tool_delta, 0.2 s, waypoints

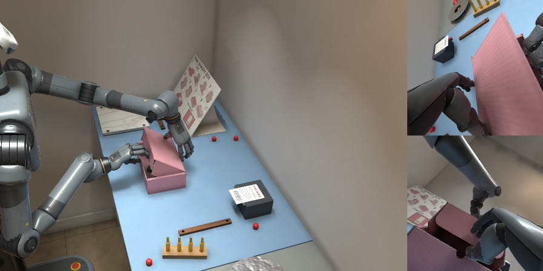R -206 1086 1286, 70 55 45, 54 -83 17, 29, tips 17 24 124, 26 70 125, 6 69 124, -15 72 121. L -75 1100 1367, -16 91 38, -68 -38 62, 96, tips 17 13 122, 29 -108 123, 6 -107 125, -18 -107 121. Base. Camera 2059, 2 60 80, 100 -4 0

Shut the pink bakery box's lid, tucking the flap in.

R499487504505500500499t500500499i500500500m500500500r500501500 L503500503503504496500t500500500i501496497m500500500r500500500 B500500500
